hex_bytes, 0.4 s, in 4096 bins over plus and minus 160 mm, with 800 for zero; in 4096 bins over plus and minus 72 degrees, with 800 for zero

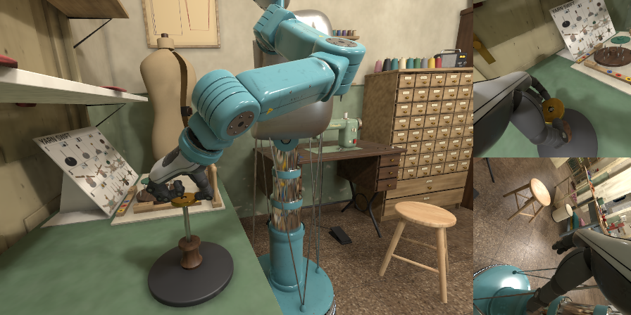R 262 329 1196, -9 96 -27, 98 4 -19, 96, tips 15 -12 123, 21 106 124, 4 106 125. L -107 176 390, 5 91 41, 100 -3 -6, 26, tips 16 -19 107, 16 -75 108, 6 -45 63. Base. Camera 329, -1 24 97, 100 5 0

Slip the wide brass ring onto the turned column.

8008008008008008000008008008008008008008008008007D47FC861800800800E17800800800800800800800800800800800800
